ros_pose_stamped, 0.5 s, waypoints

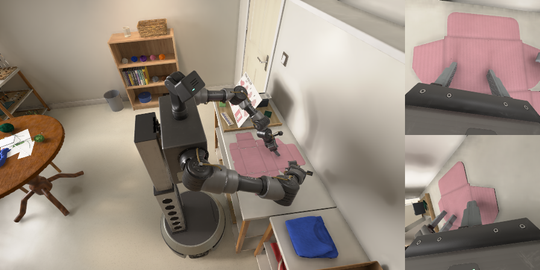R 704 -66 30, 42 56 -71, -7 -76 -64, 0. L 687 101 18, 55 -17 -82, -29 -96 0, 70. Base. Camera 42 -677 1127, 10 69 -72, 98 -20 -5
right_pose: {position: {x: 0.7041, y: -0.0660, z: 0.0299}, orientation: {x: -0.918, y: 0.107, z: -0.193, w: 0.328}}
right_gripper: {position: 0.0000}
left_pose: {position: {x: 0.6873, y: 0.1009, z: 0.0183}, orientation: {x: 0.943, y: -0.139, z: 0.300, w: 0.044}}
left_gripper: {position: 0.0698}
base: {forward: 0.0000, left: 0.0000, turn_left: 0.000}

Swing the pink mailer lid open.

right_pose: {position: {x: 0.7042, y: -0.0740, z: 0.0369}, orientation: {x: -0.947, y: 0.090, z: -0.197, w: 0.238}}
right_gripper: {position: 0.0400}
left_pose: {position: {x: 0.6864, y: 0.1002, z: 0.0142}, orientation: {x: 0.944, y: -0.140, z: 0.297, w: 0.044}}
left_gripper: {position: 0.0700}
base: {forward: 0.0000, left: 0.0000, turn_left: 0.001}
